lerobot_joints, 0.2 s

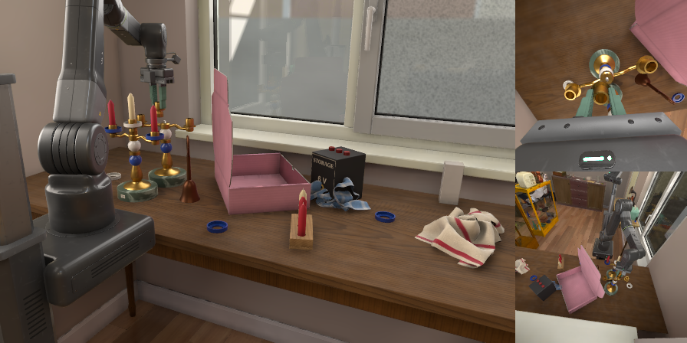R joints -23 32 75 0 73 -149, 562 142 1134, 0 0 -100, -14 -99 0, 27. Torso joints 535. Base. Camera -624 -757 1373, 87 39 -31, 41 -91 2
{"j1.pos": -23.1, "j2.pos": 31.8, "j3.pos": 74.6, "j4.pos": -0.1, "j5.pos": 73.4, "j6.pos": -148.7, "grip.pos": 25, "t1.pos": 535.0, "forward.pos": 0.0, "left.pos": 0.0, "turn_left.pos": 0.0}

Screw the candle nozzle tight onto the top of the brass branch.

{"j1.pos": -22.8, "j2.pos": 31.9, "j3.pos": 74.3, "j4.pos": -0.1, "j5.pos": 73.6, "j6.pos": -149.4, "grip.pos": 0, "t1.pos": 535.0, "forward.pos": 0.0, "left.pos": -0.2, "turn_left.pos": 0.0}
